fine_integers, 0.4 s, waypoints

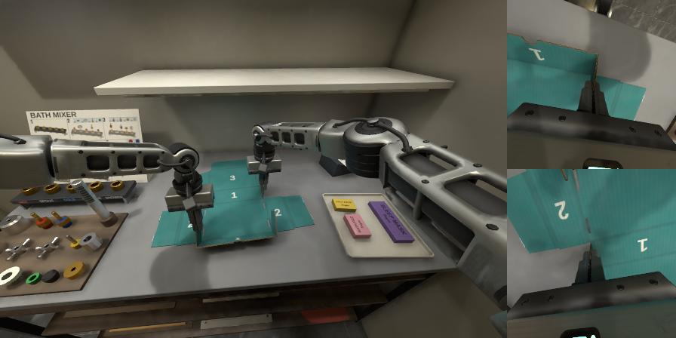R 571 -111 856, -7 0 -100, 0 100 0, 2. L 425 106 868, -21 0 -98, 0 100 0, 2. Base. Head -8 38. Camera 125 -12 1292, 78 -11 -62, -14 -99 0
57105,-11111,85553,36,-30683,-10,231,42514,10644,86825,-52,-29250,-40,236,0,0,0,-1399,6644

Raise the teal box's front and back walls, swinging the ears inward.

56613,-11267,85664,-77,-31890,101,0,44168,10673,85707,5,-26153,13,31,21,-13,-4,-1395,6640
